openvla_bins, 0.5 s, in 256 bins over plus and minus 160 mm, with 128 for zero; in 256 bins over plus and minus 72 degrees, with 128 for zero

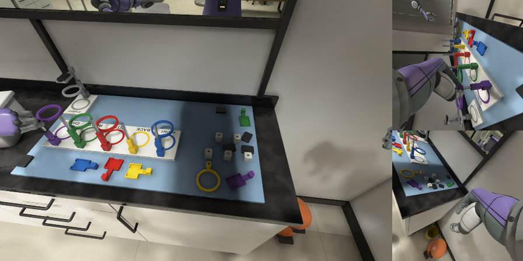R 403 43 351, 0 66 75, -45 -67 58, 17, tips 15 24 124, 15 69 125, 7 44 74, -10 40 66. L -457 -20 516, 10 -13 99, -99 -2 10, 3, tips 14 -33 124, 16 -57 125, 6 -45 63, -10 -43 56. Base. Head 6 49. Camera 496, 0 -66 -75

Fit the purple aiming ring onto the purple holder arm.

128 128 128 128 128 128 45 128 128 128 128 128 128 128 128 128 128 128 128 129 140 142 131 128 128 0 129 127 128 127 127 128 128 128 128 128 128 128 128 128 128 128 128
